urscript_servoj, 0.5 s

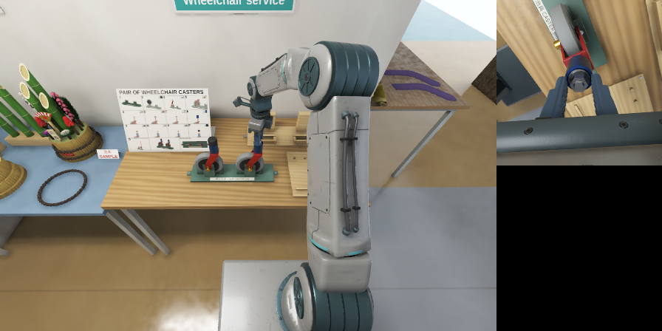R joints 0 38 16 91 -12 53 131, 605 109 212, 0 0 -100, 94 -35 0, 29. Torso joints 601. Base. Head 0 51. Camera 0 150 798, 63 0 -78, 0 -100 0
servoj([-0.0074, 0.6611, 0.2764, 1.5970, -0.2166, 0.9167, 2.2925])
rq_move(188)
set_torso([0.601])
set_base([0.000, 0.000, 0.0000])
set_head([0.0003, 0.8902])

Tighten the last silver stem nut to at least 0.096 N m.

servoj([0.1777, 0.7110, 0.5529, 1.6018, -0.4406, 0.9515, 1.3141])
set_base([0.000, 0.000, 0.0005])
